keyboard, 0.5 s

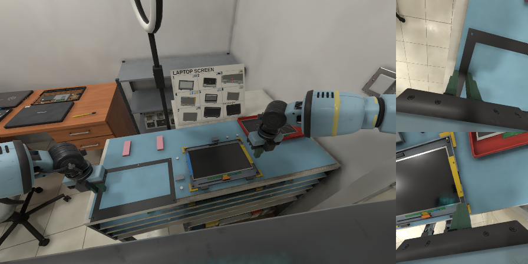R 244 501 370, 0 100 0, 98 0 21, 0. L -384 567 254, 0 100 0, 98 0 22, 18. Base. Head -8 45. Camera 588, 0 71 71, 100 0 0

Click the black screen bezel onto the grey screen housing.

L> d17 r28 w5 x18
